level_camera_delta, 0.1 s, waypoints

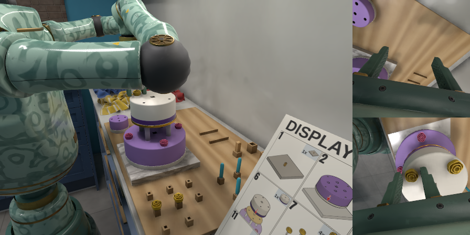R -118 198 645, 0 100 0, 91 0 41, 34. L -106 238 930, 11 98 -15, 79 1 62, 80. Base. Camera 431, 0 40 91, 100 1 0

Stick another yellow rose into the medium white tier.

R500485500501500500500 L500500499 B500500500
